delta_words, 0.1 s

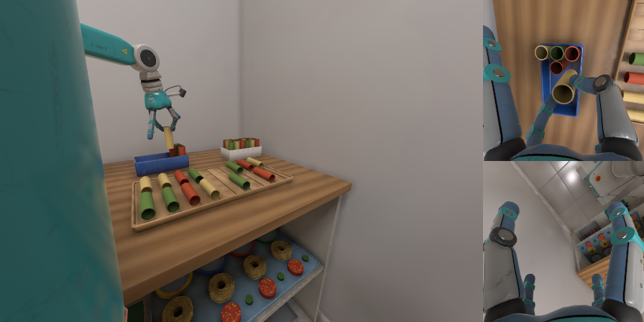R 401 -128 6, 0 100 0, -64 0 77, 126, tips 0 -73 123, 72 0 123, 0 72 123, -72 0 123. L -271 59 596, 7 95 29, 98 -2 -17, 24, tips 0 19 123, 93 0 112, 0 -18 123, -95 0 110. Base. Head 50 17. Camera 218, 0 30 96, 100 0 0

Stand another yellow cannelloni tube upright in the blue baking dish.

R right 0t500500500i500500500m500500500 L down 29 away 3 tipaway 1 close 2t500499500i502500498m500502499r499500500 E499500
